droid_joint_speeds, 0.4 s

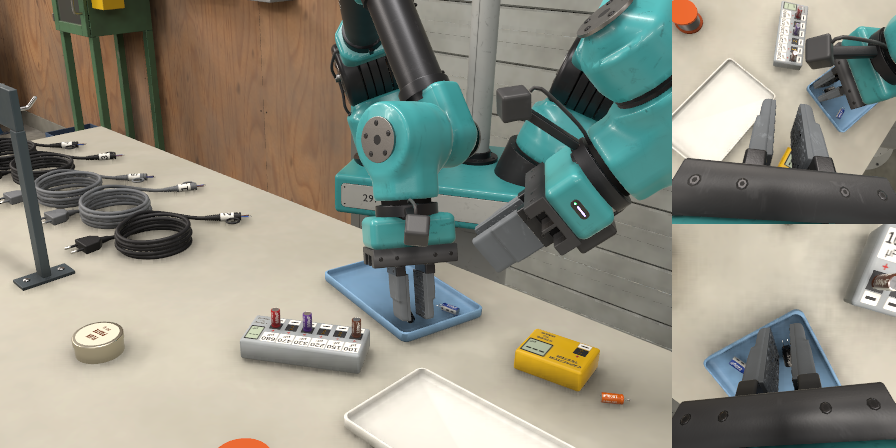R joints -25 53 98 -44 23 31, 690 56 28, 29 18 -94, 52 -85 0, 15. L joints -2 50 61 30 66 -95, 769 152 156, 8 -74 -67, -99 -10 0, 18. Camera 1389 225 435, -86 -32 -39, -35 94 -1

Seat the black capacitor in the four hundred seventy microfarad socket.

[0.01, 0.02, 0.00, -0.03, -0.01, 0.02, 1.00, 0.00, 0.00, 0.00, 0.00, 0.00, 0.00, 0.80]
